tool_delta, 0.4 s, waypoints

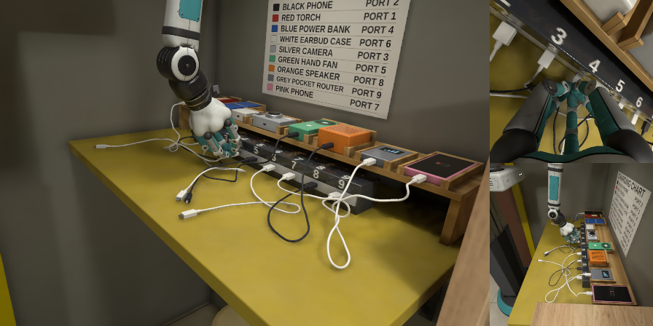R -29 260 815, 42 83 35, 43 16 -89, 6, tips 0 -11 147, 8 -2 144, 7 9 146, -6 10 146, -10 -4 146. Base. Camera 300, 2 34 94, 100 -5 0

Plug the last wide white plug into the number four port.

R504499502500500500494t500507496i494502497m494492495r504493495l508503495 B500500500
